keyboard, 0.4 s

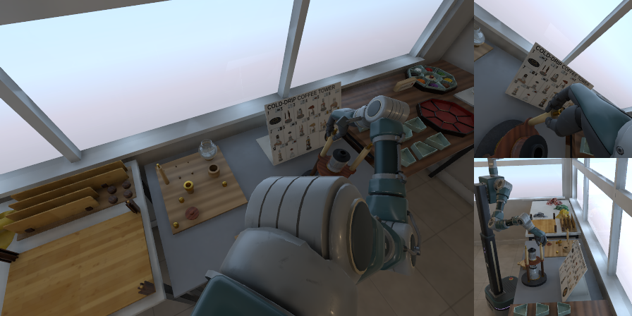R 342 547 517, 2 100 3, -25 -3 97, 10, tips 14 34 124, 25 55 125, 6 62 125, -10 43 56, -22 42 51. Base. Head -61 53. Camera 844, 0 80 60, 100 0 0

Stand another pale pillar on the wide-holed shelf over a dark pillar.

> a1 f1 z2 thumb -1 -17 5 index 2 9 3 middle 0 11 4
